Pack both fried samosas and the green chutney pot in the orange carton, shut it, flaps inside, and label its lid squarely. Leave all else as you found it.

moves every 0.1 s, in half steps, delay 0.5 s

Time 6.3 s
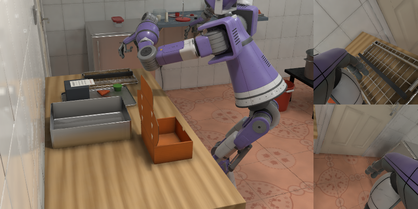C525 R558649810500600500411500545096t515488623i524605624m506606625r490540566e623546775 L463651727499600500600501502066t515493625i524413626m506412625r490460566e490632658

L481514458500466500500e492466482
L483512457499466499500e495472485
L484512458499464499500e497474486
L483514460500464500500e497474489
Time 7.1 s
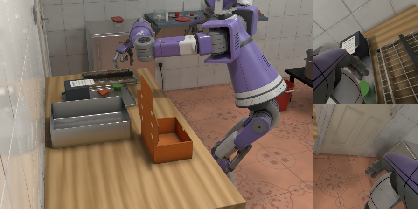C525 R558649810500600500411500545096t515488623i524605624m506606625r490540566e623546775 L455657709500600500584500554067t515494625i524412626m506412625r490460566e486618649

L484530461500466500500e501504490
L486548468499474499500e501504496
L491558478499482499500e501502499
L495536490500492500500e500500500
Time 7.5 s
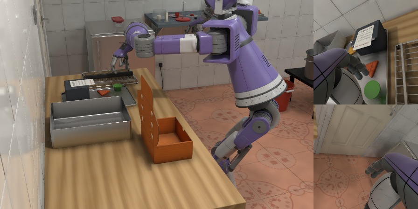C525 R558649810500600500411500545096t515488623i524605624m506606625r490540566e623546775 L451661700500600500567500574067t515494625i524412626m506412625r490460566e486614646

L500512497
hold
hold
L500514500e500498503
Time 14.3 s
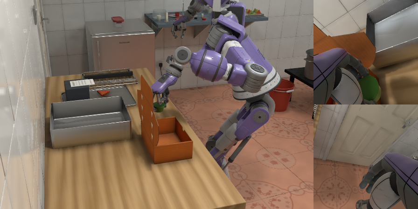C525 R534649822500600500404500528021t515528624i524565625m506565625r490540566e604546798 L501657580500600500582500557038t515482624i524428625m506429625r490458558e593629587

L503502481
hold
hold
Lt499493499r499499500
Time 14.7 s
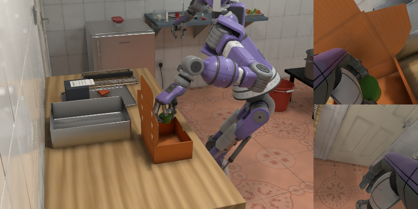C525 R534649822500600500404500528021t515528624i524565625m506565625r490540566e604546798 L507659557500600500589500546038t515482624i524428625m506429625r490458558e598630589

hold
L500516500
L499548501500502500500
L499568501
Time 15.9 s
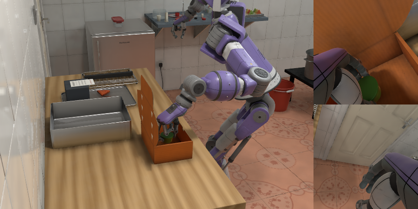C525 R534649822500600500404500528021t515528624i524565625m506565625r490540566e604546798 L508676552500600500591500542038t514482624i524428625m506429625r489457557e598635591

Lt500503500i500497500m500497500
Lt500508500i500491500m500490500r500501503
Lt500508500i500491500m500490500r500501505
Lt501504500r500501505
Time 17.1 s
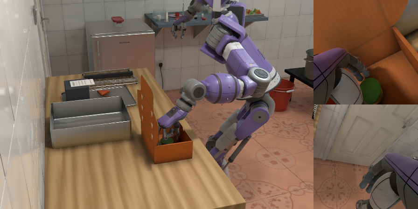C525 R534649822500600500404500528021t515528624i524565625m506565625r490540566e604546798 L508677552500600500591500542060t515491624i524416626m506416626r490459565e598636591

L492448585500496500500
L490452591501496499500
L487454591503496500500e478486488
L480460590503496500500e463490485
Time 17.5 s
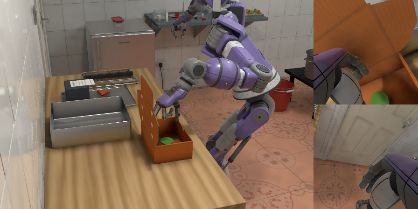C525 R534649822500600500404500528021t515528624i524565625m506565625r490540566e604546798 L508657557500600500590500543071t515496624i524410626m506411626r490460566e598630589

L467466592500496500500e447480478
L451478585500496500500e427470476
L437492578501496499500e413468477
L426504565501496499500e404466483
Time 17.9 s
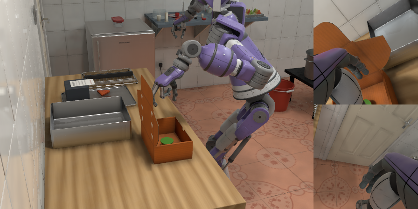C525 R534649822500600500404500528021t515528624i524565625m506565625r490540566e604546798 L506646576500600499589500546071t515497624i524410626m506410626r490460566e598626588

L417516557500496500500
L413524547501496501500
L411526543501496501500
L411528540500496500500
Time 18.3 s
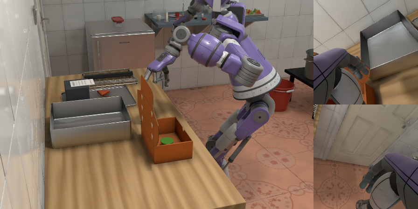C525 R534649822500600500404500528021t515528624i524565625m506565625r490540566e604546798 L497640595500600499587500549071t515497624i524410626m506410626r490460566e586622583

L408530541499496501500
L410530539
L411530540500496503500
L411530540e411484538
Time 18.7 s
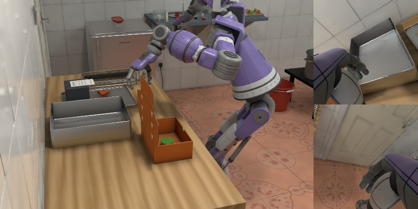C525 R534649822500600500404500528021t515528624i524565625m506565625r490540566e604546798 L479643608500600500586500551071t515497624i524410626m506410626r490460566e565614581

L408528541500496500500e414484546
L410526539e416486553
L410530539500496503500e422492558
L410528539500496503500e425500564
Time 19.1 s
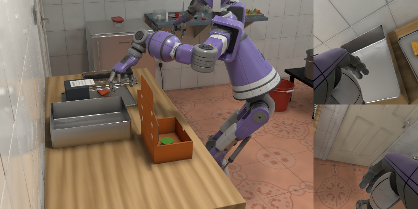C525 R534649822500600500404500528021t515528624i524565625m506565625r490540566e604546798 L459650617501600500584500554071t515497624i524410626m506410626r490460566e544608585

L410530539500496503500e425502572
L411534538499496501500
L415534536
L432546530500498503500
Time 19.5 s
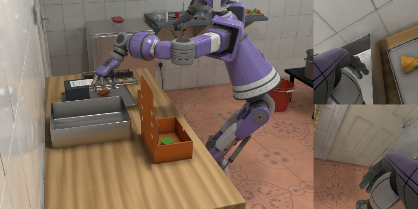C525 R534649822500600500404500528021t515528624i524565625m506565625r490540566e604546798 L439657626501600500583499556071t515497624i524410626m506410626r490460566e524605595

L458558516500498503500
L479550505
L491524498
hold
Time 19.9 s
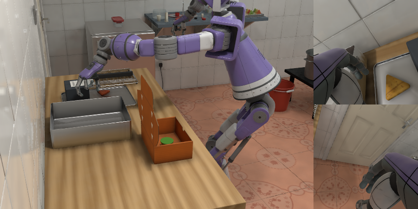C525 R534649822500600500404500528021t515528624i524565625m506565625r490540566e604546798 L419664635501600500581499559071t515497624i524410626m506410626r490460566e508606611

hold
L501500499
L501506499
L499520499
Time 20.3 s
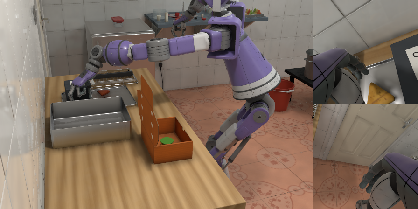C525 R534649822500600500404500528021t515528624i524565625m506565625r490540566e604546798 L411674639500600500580500560071t515497624i524410626m506410626r490460566e500612624

L499528499
L499530501
L499524501
L500518500
L500510500t500495500i499505500m500505500e500496503
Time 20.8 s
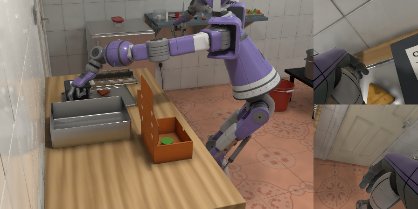C525 R534649822500600500404500528021t515528624i524565625m506565625r490540566e604546798 L411675638500600500580500559071t515497624i524410626m506410626r490460566e500612624

L500506500t500489500i499510500m500511500
Lt500488500i500511500m500512500
Lt500489500i500511500m500512500
Lt500495500i500505500m500506500
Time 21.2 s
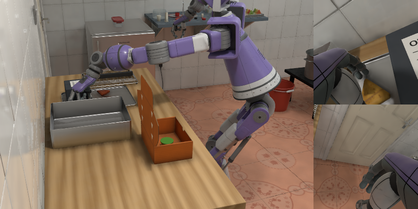C525 R534649822500600500404500528021t515528624i524565625m506565625r490540566e604546798 L411681638500600500580500560071t515497624i524410626m506410626r490460566e499615625

Lt500498500i500501500m500501499
Lt500495499r500500497
L500486500
L500458500t501493499i499504499m500503499
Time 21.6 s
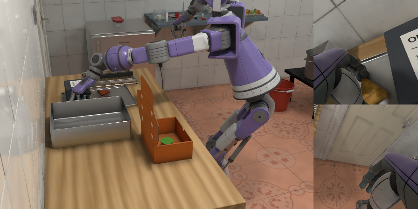C525 R534649822500600500404500528021t515528624i524565625m506565625r490540566e604546798 L411682638500600500580500559054t515488625i523419626m506419626r490460566e499615626

L500432500t501495500m500504500r500500497
L501414499
L514410494500502500500
L538422483500506497500t500494500r500499498
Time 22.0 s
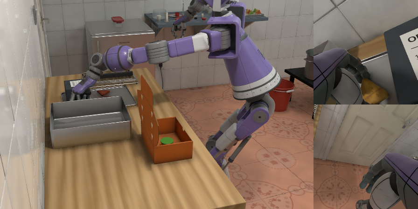C525 R534649822500600500404500528021t515528624i524565625m506565625r490540566e604546798 L411682638500600500580500559051t515487624i524420626m506421625r490460565e499615626

L560444471501508499500e547470429
L582474461500510500500e562484415
L594496457500512500500e578498409
L596504455501512499500
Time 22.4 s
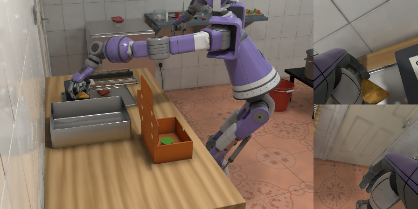C525 R534649822500600500404500528021t515528624i524565625m506565625r490540566e604546798 L411666638499600500580501559049t516486624i524421625m506423625r490460561e500609623

L596504455500510497500
L599504455500512497500
L597502456501512499500
L599502455501512499500
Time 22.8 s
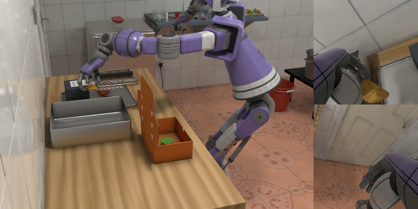C525 R534649822500600500404500528021t515528624i524565625m506565625r490540566e604546798 L426656631499600500584501554049t515486625i524421625m506423625r490459560e510604608

L596502455501512499500
L596504455500512497500t500494499i500505500m501503499r500499499
L597504454500512497500e617524477
L596502455501512499500e617528485
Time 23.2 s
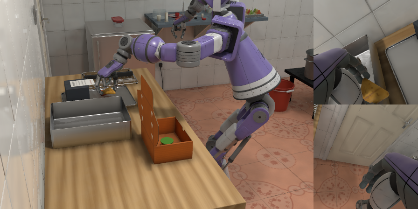C525 R534649822500600500404500528021t515528624i524565625m506565625r490540566e604546798 L447657622499600500589501546048t515485625i524422625m506423625r490459560e529606592

L596502455501512499500e620526497
L594502457501512499500e621522508
L596504452500512500500e623520521
Re500498503 L591502448500512500500e617516529
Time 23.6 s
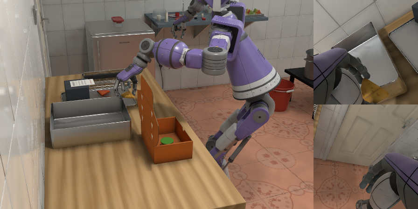C525 R534649822500600500404500528021t515528624i524565625m506565625r490540566e604546798 L468657612500600500593501538047t515485625i524422625m506424625r490458559e553610582

L584502439500512497500e602510534
L572502428500514497500e585510535
L559500416500514500500
L543500406500514500500
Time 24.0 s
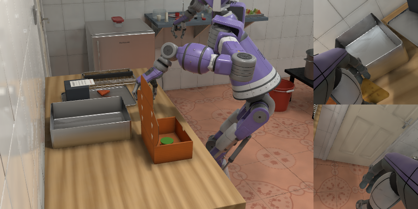C525 R534649822500600500404500528021t515528624i524565625m506565625r490540566e604546798 L489657602499600500596500529047t515485624i524423625m507424625r490458559e580616581

L524502400499512499500e507504504
L510502395499512499500e483510492
L501502395499512499500
L499502395499512499500
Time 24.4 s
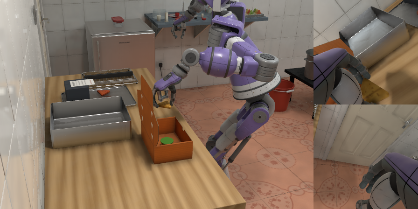C525 R534649822500600500404500528021t515528624i524565625m506565625r490540566e604546798 L507658587500600500598500520047t515485624i524423625m507424625r490458559e603619589

L497502394499512499500
L499500395500512500500
L500500418499508501500
L498500460497504500500t502494500i499503500m499502500
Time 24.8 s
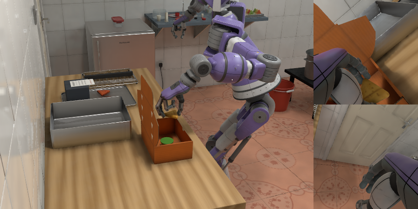C525 R534649822500600500404500528021t515528624i524565625m506565625r490540566e604546798 L512658565500600500599500510046t515485624i524423625m507424625r490458559e606620590

L500500492
hold
hold
L501536499e502520504
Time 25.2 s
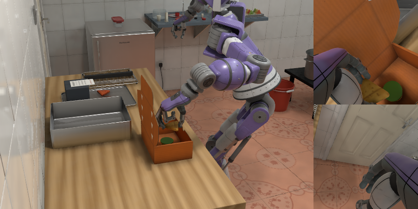C525 R534649822500600500404500528021t515528624i524565625m506565625r490540566e604546798 L511658543500600501600500501046t515485624i524423625m507424625r490458559e594619585

L501570499t499495499i499504499
L500584500
L500578500
L500562500
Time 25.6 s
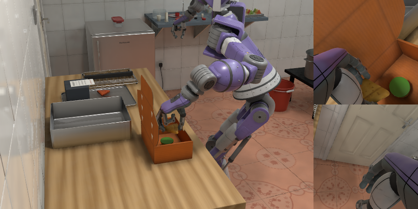C525 R534649822500600500404500528021t515528624i524565625m506565625r490540566e604546798 L511658540500600500600500500046t517484625i524422626m506425625r490458559e591619584

L500548500t500496500i500503500m501501500
L500530500t500499500i500501500m500501500
L501516499t500501500i500499500m500499500
L500506500t500501500i500498500m500498500
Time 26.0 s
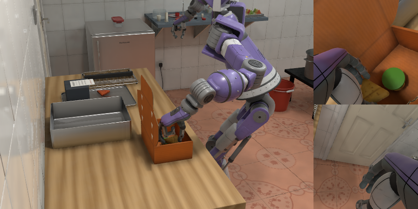C525 R534649822500600500404500528021t515528624i524565625m506565625r490540566e604546798 L511673540500600500600500500045t516484624i523423625m506425625r490458559e591624585

Lt500502500i500498500m500497500
L500500500t500503500i500497500m500497500
Lt500506500i500494500m500492500r500500501
Lt500504500r500501504
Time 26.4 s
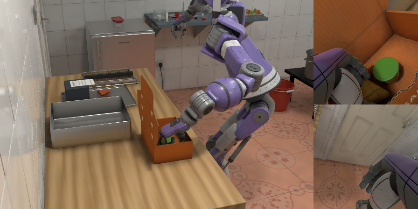C525 R534649822500600500404500528021t515528624i524565625m506565625r490540566e604546798 L511682540500600500600500500046t515485624i524422625m506425625r490458559e590628586

Li500497500m500496500r500501505
R499498501497500503500 L500490500r500501505
R493494505486496512500 L500454500r500501504
R488490508477492519500 L499420501
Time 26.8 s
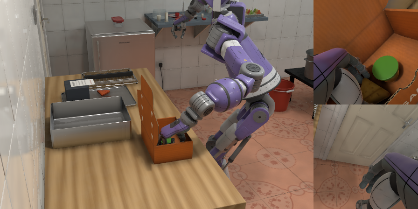C525 R534649822500600500404500528021t515528624i524565625m506565625r490540566e604546798 L511683540500600500600500500052t515487624i524419625m506421625r490458559e590628586

R485488511474490522500 L500406506e507468495
R483488509473492524500 L499408516500496500500t500503500i500497500m500497500e513472498
R482488508473492524500 L500420538500488500500t500506500i500495500m500494500e531476504
R482488508471492525500 L500430562500482500500i500495500
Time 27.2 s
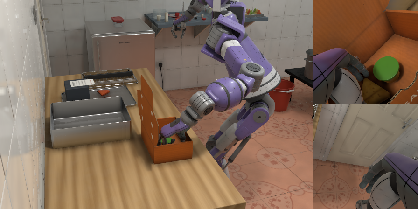C525 R533649822498600498404499527021t515528624i524565625m506565625r490540566e604547799 L511680540500600500600500500060t515491624i524415625m506416625r490459564e590628586

R483488509471490525500 L499440584500476500500
R482488511473490527500 L497448592501474501500
R483490509473492524500 L497454592503474500500e534476513
R482490508473492524500 L495458594503474500500e522478509
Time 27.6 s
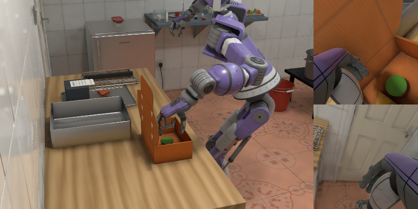C525 R529646823482596477403487522021t515528624i524565625m506565625r490540566e615557808 L511660542500600500600500503063t515492624i524414625m506415625r490460566e592621585

R482490508473492524500 L488462598501472499500e509474502
R482492508473492524500 L481468597501470499500e490474493
R481490509471492525500 L470476597501470501500e468476484
R481492509473492524500 L460488594501470501500e444478475
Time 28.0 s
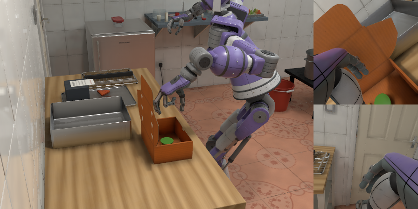C525 R525643824467584456406473520021t515528624i524565625m506565625r490540566e622572816 L511648560500600499598500521071t515496624i524410625m506410625r490460566e602615588

R480492506473492524500 L450502590503470500500
R482494505474492522500 L443510586503470500500
R489498503485494513500 L438518582500472500500
L434522578500474500500
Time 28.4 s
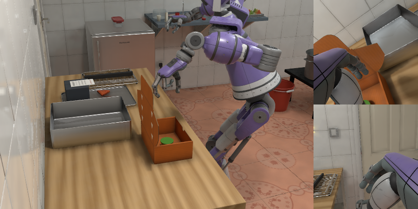C525 R520640825457565438410460521021t515528624i524565625m506565625r490540566e622586822 L508640582500600499591500542071t515496624i524410625m506410625r490460566e604610588

L432526576501472501500
L432526576501472501500
L431526578500474500500
L432526576500474500500
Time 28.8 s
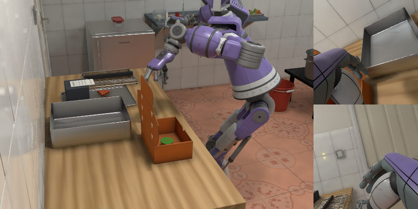C525 R516638826452544424417450524021t515528624i524565625m506565625r490540566e618599826 L497640601500600500580500561072t515497624i524410625m506410625r490460566e587604582

L434526578500474500500
L434524578500474500500e378526570
L432526579500474500500e390508578
L432524579500474500500e403492582
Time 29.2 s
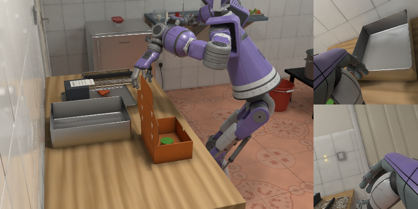C525 R516637826452543424417450524021t515528624i524565625m506565625r490540566e617601827 L482646618500600500565500576072t515497624i524410625m506410625r490460566e555605582

L432524579500472503500e412484587
R500500500 L434526578500474503500e422486594
L435524576500474500500e433482596
L435524576500474500500e439476607
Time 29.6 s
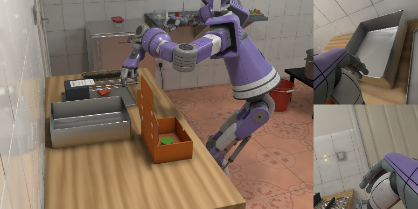C525 R516637826452543424417450524021t515528624i524565625m506565625r490540566e617601827 L467651635501600500549500587072t515497624i524410625m506410625r490460566e526611594

L432526576500474500500e448476615
L434524575501474501500e460482621
L436530572500476503500e467502630
L443536565500478503500
